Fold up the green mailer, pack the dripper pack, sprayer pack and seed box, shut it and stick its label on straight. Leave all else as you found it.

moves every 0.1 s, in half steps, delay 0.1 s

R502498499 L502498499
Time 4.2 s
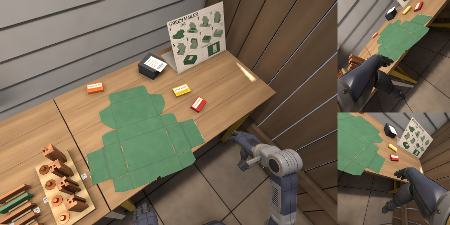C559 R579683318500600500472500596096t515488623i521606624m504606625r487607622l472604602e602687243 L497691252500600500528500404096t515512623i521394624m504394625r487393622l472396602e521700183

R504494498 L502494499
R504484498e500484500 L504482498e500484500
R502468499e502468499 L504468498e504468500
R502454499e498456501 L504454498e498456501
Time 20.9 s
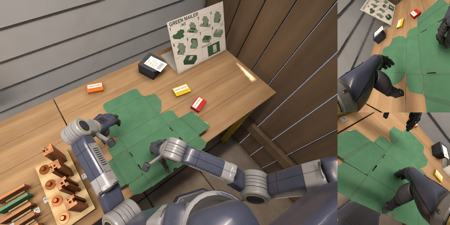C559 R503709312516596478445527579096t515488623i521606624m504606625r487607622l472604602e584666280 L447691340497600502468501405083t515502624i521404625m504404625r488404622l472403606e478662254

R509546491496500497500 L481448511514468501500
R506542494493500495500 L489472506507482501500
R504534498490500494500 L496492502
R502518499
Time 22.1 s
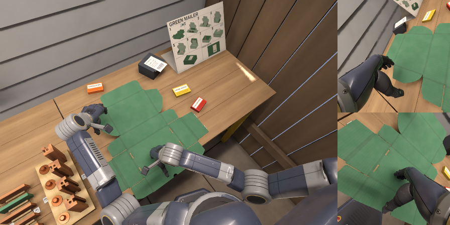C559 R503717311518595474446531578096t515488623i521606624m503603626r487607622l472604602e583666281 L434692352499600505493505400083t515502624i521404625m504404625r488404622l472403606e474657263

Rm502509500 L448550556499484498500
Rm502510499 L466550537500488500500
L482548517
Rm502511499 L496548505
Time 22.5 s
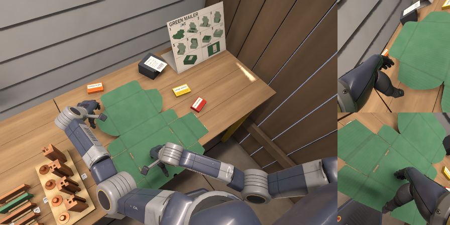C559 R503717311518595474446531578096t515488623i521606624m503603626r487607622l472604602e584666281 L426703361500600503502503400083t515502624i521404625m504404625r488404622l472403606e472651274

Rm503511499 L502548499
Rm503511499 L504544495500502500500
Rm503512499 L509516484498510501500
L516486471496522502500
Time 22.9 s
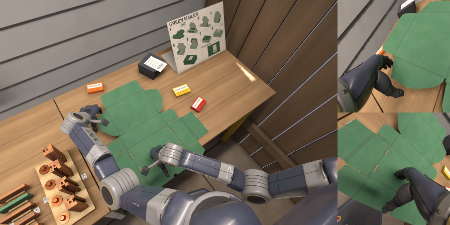C559 R503717311518595474446531578096t515488623i521606624m504604626r487607622l472604602e584666281 L427711360500600503498503400083t515502624i521404625m504404625r488404622l472403606e474652275

Rm503513498 L517464464494540501500
L514454463493556499500e468460504
Rm503514498 L519454464491566500500i503506502
L530462463489568501500i505509503
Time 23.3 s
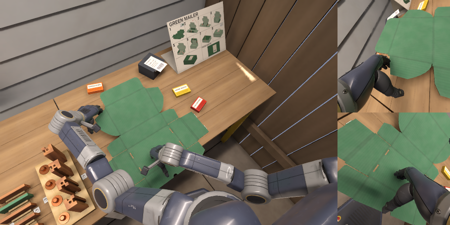C559 R503717311518595474446531578096t515488623i521606624m505606625r487607622l472604602e583666281 L428701353499600500463500407086t515502624i516398623m503404625r488404622l472403606e468646274

L542470468489568504500i505510503
Rm501514498 L553488469489568504500i507511503
Rm501515498 L556514476491558505500i506507502
R506516499m501515498 L552540483494542506500i505503501
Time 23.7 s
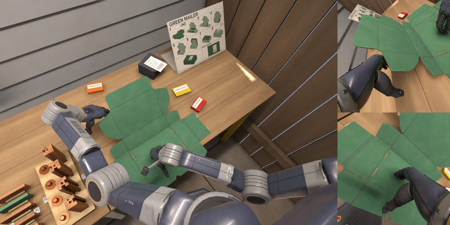C559 R503716310518595474446531578096t515488623i521606624m505605626r487607622l472604602e584666280 L437698347495600496426493433081t515502624i521409626m504404625r488404622l472403606e467642277

Rm501515497 L542562489496524502500i503501500
L526570493i499496499
L518570495i497495499
Rm500516497 L516560496501500502500
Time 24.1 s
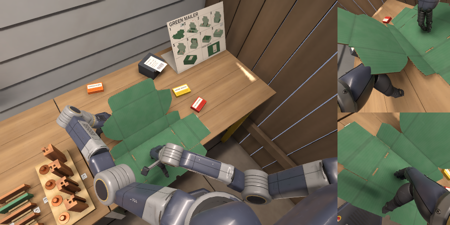C559 R503717311518595474446531578096t515488623i521606624m505605626r487607622l472604602e584666280 L444713345494600495419492441082t515502624i522406626m504404625r488404622l472403606e471647278

L511534499
Rm500517497 L503510501
Li500499500
hold
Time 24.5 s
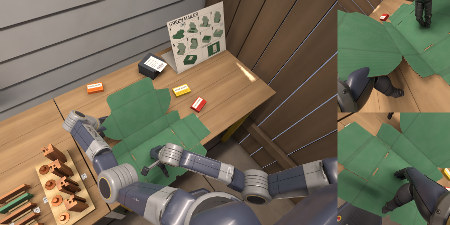C559 R503716310518595474446531578096t515488623i521606624m504605626r487607622l472604602e583666281 L444717345494600495419492442083t515502624i521405626m504404625r488404622l472403606e472648279

Rm500518496 L504502495
L517498477501494502500
L530492459501488502500e514558417
L537484450501482502500e523560408
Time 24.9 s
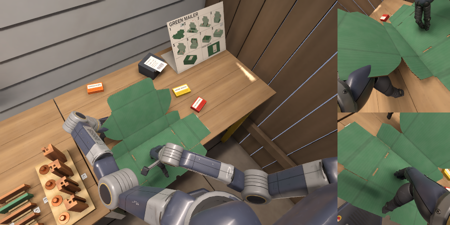C559 R503716311518595474446531578096t515488623i521606624m504605626r487607622l472604602e583666281 L447714341494600494422491438083t515502624i521404626m504404625r488404622l472403606e473653271

Rm500519496 L541482450501480502500
L540478453503478501500
Rm501519496 L540476456501478502500
L538476457502478504500
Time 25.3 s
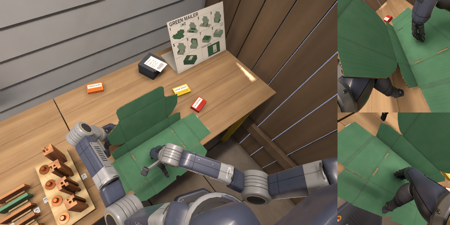C559 R503716310518595474446531578096t515488623i521606624m504605625r487607622l472604602e583666280 L455709331495600493433492427083t515502624i521404626m504404625r488404622l472403606e480664256

Rm501520495 L539482454501478502500
L538494449500484500500
L537508450
L532518458
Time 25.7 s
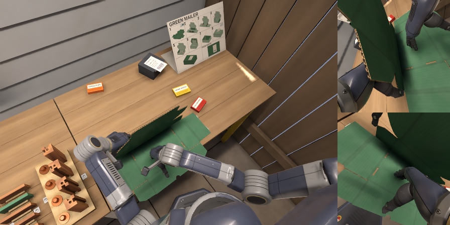C559 R503716310518595474446532578096t515488623i521606624m504606625r487607622l472604602e584666281 L463708320495600494441492419083t515502624i520403625m504404625r488404622l472403606e492672247

L527524467498500501500t500501501
L516518480
Lt500499500i502502500
L504508498t500499500
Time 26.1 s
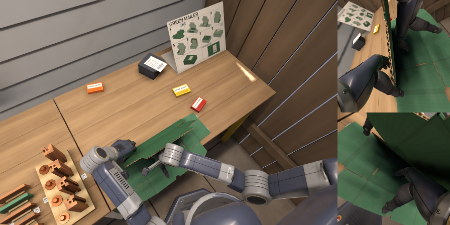C559 R503716310518595474446531578096t515488623i521606624m504606625r487607622l472604602e583666281 L466710315495600495442492419084t515502625i518402625m504404625r488404622l472403606e499675244

Li503504501
L499504503i504504501
L496498509
L482488526i504505501
L468478545i505505501
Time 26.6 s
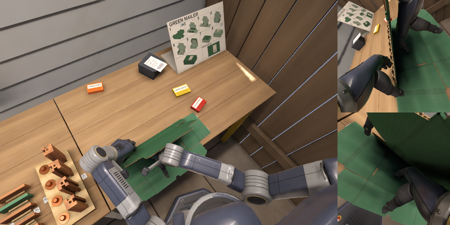C559 R503716310518595474446531578096t515488623i521606624m504606625r487607622l472604602e583666281 L465709317495600494442492419083t515502625i520403625m504404625r488404622l472403606e495673246

L459486554
L456500556500500500500i501500501e442466532
L449506544504490498500i498498500e456472524
Rm500520496 L440506524506480499500t500500499i497497499
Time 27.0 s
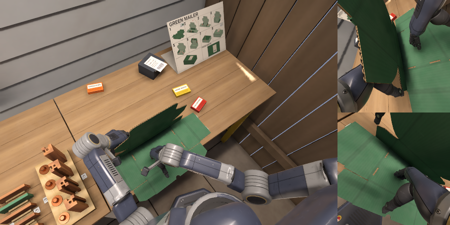C559 R503716310518595474446531578096t515488623i521606624m504606625r487607622l472604602e583666280 L456707328496600493442492419082t515502625i524406626m504404625r488404622l472403606e483666252

L437494489508466498500
L441476455508456498500
L446464431508450498500
Rm501521495 L459462420508452498500
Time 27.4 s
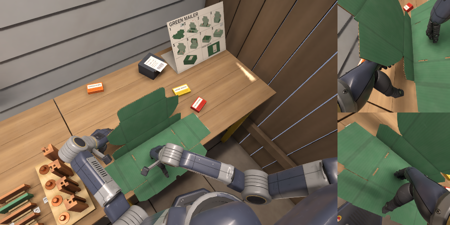C559 R503716310518595474446531578096t515488623i521606624m504606626r487607622l472604602e583666280 L443705323499600497467497406083t515502624i521404625m504404625r488404622l472403606e486668247

Rm501520494 L496466413504470500500
L533472411
Rm501520494 L547478420
L541482434e546516480
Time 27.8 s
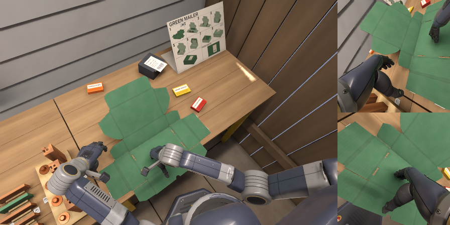C559 R503716310518595474446531578096t515488623i521606624m504607625r487607622l472604602e583666280 L444697304499600501485501401083t515502624i521404625m504404625r488404622l472403606e499674240

L526492463
L509498491
L501502502
hold
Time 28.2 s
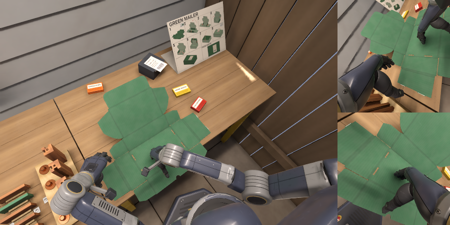C559 R503716310518595474446531578096t515488623i521606624m504607625r487607622l472604602e583666280 L448695297499600501485501401083t515502624i521404625m504404625r488404622l472403606e502675239

Rm500517496
hold
Rm500516496 L500500504
L501502506
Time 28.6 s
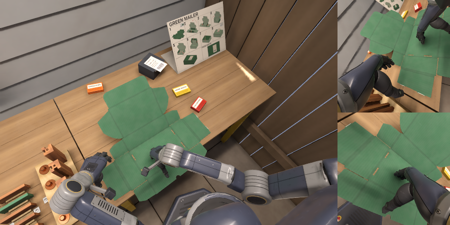C559 R503716310518595474446531578096t515488623i521606624m504609625r487607622l472604602e583666280 L448696297500600500484500401083t515502624i521404625m504404625r488404622l472403606e501675239

Rm500515497 L500502504
Rm500514497
hold
hold
R515480503495496496500m501513497 L533508523499524498500t500507500i500493500m500493500r500493500l500495497
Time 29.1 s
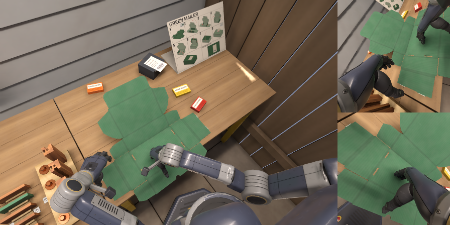C559 R503716310518595474446531578096t515488623i521606624m504609625r487607622l472604602e583666280 L448696297500600500484500401083t515502624i521404625m504404625r488404622l472403606e501675239

R526448502496494497500t500504501i500496501m500502500r500496500l500497502 L564514547497546499500t500510499m500489500l500493496
R539452492511492512500t500511501i500488501m500478502r500488500l500491505 L578514555496554500500r500493500
R559482479528490526500t500513501i500487501m500477503r500488500 L581514552497554499500i500497499r500495500l501498499
R572500470538490532500t500513500i500489500m500485501r500488500l501491504 L577522545498544501500
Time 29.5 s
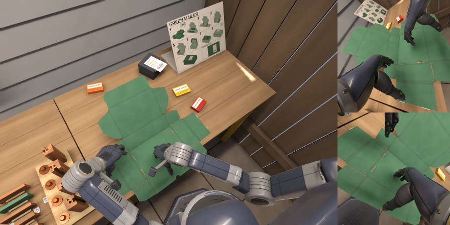C559 R511709309511598484439519577084t515498624i521594626m504599625r488596622l472597606e596674278 L463700308500600497449498414096t515512623i521396625m504394626r487395622l472396602e500675242

R572506470542490534500t500512500i500489500m500488500r500488500l501490503 L570532544500532500500
R571508471540490535500t499511500i500489500m500489500r500488500l500490502 L562544543500518500500l500499500
R567510472540490535500t500511500i500490500m500488500r500489500l500493501 L557554542
R557512476535492531500t500503500i500496500m500489500r500495500l500495500 L553556539e530510504
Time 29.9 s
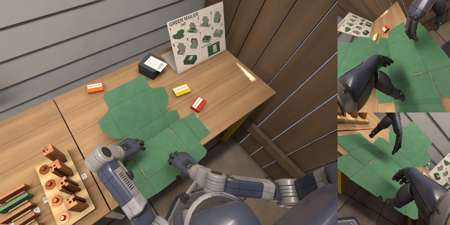C559 R525711304485598516434479572056t515512624i521581626m504585626r488582622l472585609e628680279 L477709318499600497436497423096t515512623i521395624m504393626r487393622l472396603e504677245

R546512480528492526500t500503500i500497500m500495500r500497500l500495500 L546554534
R526512486519494517500t500499500m500500499 L526546518
R510514492510498510500t500510499i500493499m500499499 L511538503
R501516497507500508500t500502500i500499500m500498500r500499500 L502534499
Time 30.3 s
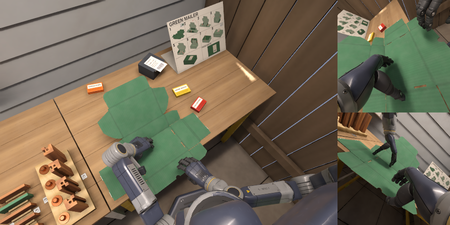C559 R530714302471591529436459565048t515515624i521577625m504580625r488579622l472580609e640679282 L484719322499600497436497423096t515512623i521395624m504393626r487393622l473397603e508678245

R500514500506500506500t500509499i500495499m500496500 L499528498
R502514499506500506500t500497500i500503500m500499500 L501522497
R503516501506500506500
R501516502506500506500 Lm499501502
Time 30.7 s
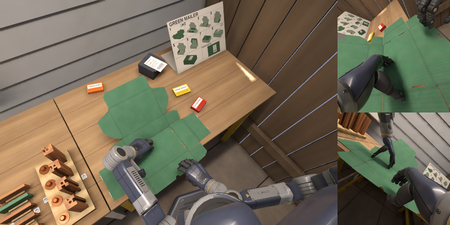C559 R530717302467588533438453563044t515518624i521577625m504578625r488578622l472580609e641679283 L484721322500600500436500423096t515512623i521395624m505393624r487393622l473397603e509678245

R499516503506500506500
R499514503506500506500 L502516499492500502500
R501514502505500504500
R501516502505500504500
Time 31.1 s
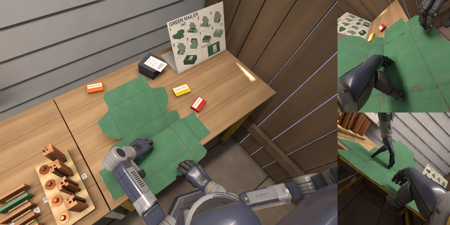C559 R530720302463585537440448561046t515516624i521578625m504578625r488578622l472580609e642679283 L484722323501600501436501423096t515512623i521395624m505393624r487393622l473397603e510678245

R498516505506500506500 Lm498501503
R488512516506500506500
R480506527505500504500 Lt501500500
R479492532505500504500
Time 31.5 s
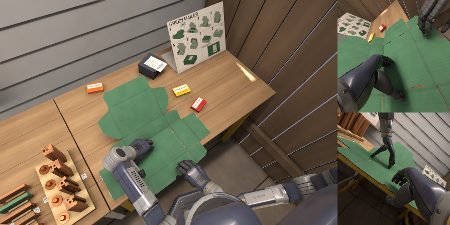C559 R528722305460582541442443559047t515516624i521578625m504578625r488578622l472580609e640679282 L484721323501600501436502423096t515512623i521395624m504394625r487393622l473397603e510678245

R480476529
R485454522501500502500
R486436521
R480434527t500507500
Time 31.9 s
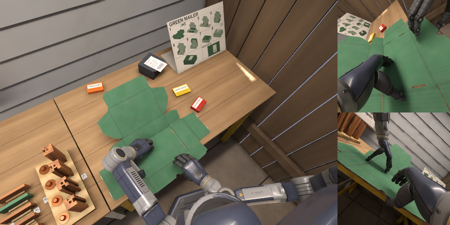C559 R525714310459581542443441558054t514509624i521578625m504578625r488578622l472580609e639679281 L484721323501600502436502423096t516512623i521395624m503393625r487393622l473397603e510678245

R470440537t501510500 Lt499500500
R462454548502500504500t501512500 Lm500501502
R459468554507500508500t502513500
R458486557512500514500t502513500
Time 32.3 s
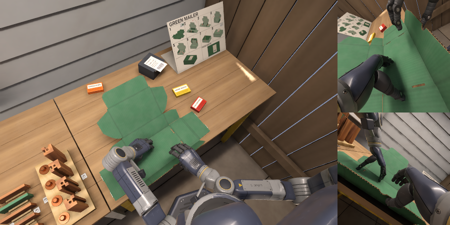C559 R518704319457579544445439556052t514511624i521578625m504578625r488578622l472580609e633680279 L484721323501600501436502423096t515512623i521395624m503393625r487393622l473397603e510678245

R460504556517500518500t502513499 Lm501502502
R471514543516502516500t502511499
R485512522511500512500t502510499
R504496495499500498500
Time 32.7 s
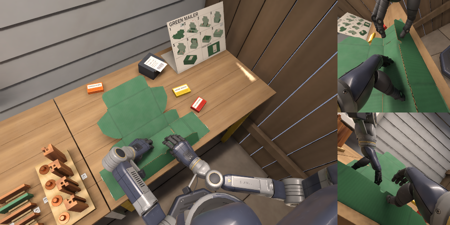C559 R512705328449569552452428549043t515520624i521578625m504578625r488578622l472580609e628680279 L483721323501600501437502423096t515512623i521395624m503392625r487393622l473397603e510678245

R523482471485500485500 Lm501503501
R538488452486500487500t501502500
R544500442492500493500t501500500 Lm501504501
R541488446486500487500t500498500 Lm501504502
